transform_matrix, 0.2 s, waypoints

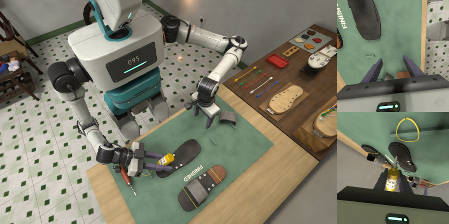R 465 -85 84, 55 70 -46, -83 50 -23, 34. L 389 180 71, 1 5 -100, -100 2 -1, 77. Base. Camera 628 -162 781, -46 28 -85, 59 81 -5
right matrix: -0.064 -0.834 0.548 0.465 -0.508 0.500 0.701 -0.085 -0.859 -0.234 -0.455 0.084; gripper: 0.034
left matrix: -0.016 -1.000 0.012 0.389 -0.998 0.017 0.053 0.180 -0.053 -0.012 -0.999 0.071; gripper: 0.077
base: 0.000 0.000 0.000

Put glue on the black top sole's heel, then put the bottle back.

right matrix: -0.059 -0.836 0.546 0.465 -0.511 0.495 0.703 -0.085 -0.858 -0.238 -0.456 0.084; gripper: 0.031
left matrix: -0.016 -1.000 0.010 0.374 -0.983 0.018 0.185 0.228 -0.185 -0.006 -0.983 0.071
